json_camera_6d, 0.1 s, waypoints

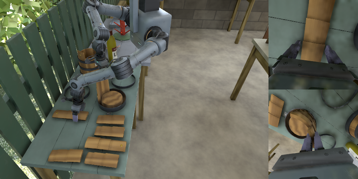R -216 -107 1282, 1 75 66, -62 -51 59, 13. L -376 166 1245, -20 72 67, 13 -66 74, 87. Base. Camera 970, -1 -75 -66
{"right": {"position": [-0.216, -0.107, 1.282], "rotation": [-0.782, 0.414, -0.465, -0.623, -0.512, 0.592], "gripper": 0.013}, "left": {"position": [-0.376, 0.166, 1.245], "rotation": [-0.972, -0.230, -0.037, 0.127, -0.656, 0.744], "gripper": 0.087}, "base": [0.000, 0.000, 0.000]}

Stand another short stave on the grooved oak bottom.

{"right": {"position": [-0.216, -0.101, 1.287], "rotation": [-0.771, 0.421, -0.478, -0.636, -0.504, 0.584], "gripper": 0.000}, "left": {"position": [-0.375, 0.170, 1.249], "rotation": [-0.972, -0.231, -0.037, 0.128, -0.655, 0.745], "gripper": 0.087}, "base": [0.000, 0.000, 0.000]}
